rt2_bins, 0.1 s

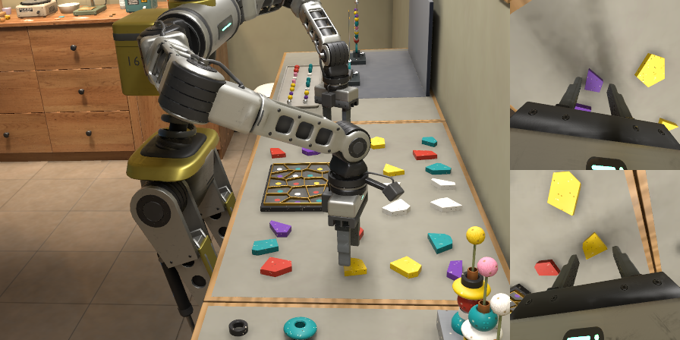R 409 -352 44, 1 -1 -100, -14 -99 0, 62. L 320 279 38, 0 0 -100, 87 -49 0, 47. Base. Camera 504 -1385 661, -22 89 -40, 97 22 -7

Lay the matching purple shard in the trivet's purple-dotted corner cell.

0 128 128 128 128 128 128 110 128 128 124 128 128 128 145 128 128 128
